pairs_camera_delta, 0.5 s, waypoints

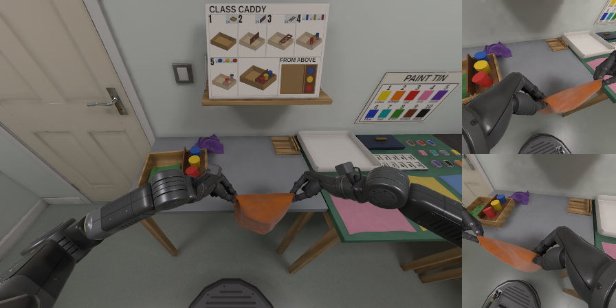R 198 134 510, -61 67 43, -6 -57 82, 0, tips 14 39 125, 24 47 125, 7 49 126, -10 43 56, -22 42 50. L 5 137 507, 61 66 43, -4 58 -82, 0, tips 16 -39 126, 25 -49 125, 7 -49 127, -10 -43 56, -22 -42 51. Base. Head 0 42. Camera 612, 0 -72 -70

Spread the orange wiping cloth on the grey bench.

R: position x=+3 y=+14 z=+56 rotation rx=+0.7 ry=-0.8 rz=+1.4 thumb thumb_x=+2 thumb_y=+14 thumb_z=-5 index index_x=-2 index_y=-5 index_z=-2 middle middle_x=-1 middle_y=-6 middle_z=-3 ring ring_x=+0 ring_y=+0 ring_z=+0 little little_x=+0 little_y=+0 little_z=+0 | L: position x=+3 y=+13 z=+56 rotation rx=-0.7 ry=-1.6 rz=+1.8 thumb thumb_x=+0 thumb_y=-15 thumb_z=-5 index index_x=-2 index_y=+6 index_z=-2 middle middle_x=-1 middle_y=+8 middle_z=-4 ring ring_x=+0 ring_y=+0 ring_z=+0 little little_x=+1 little_y=+1 little_z=+1 | base forward=+0 left=+0 turn_left=+0.0
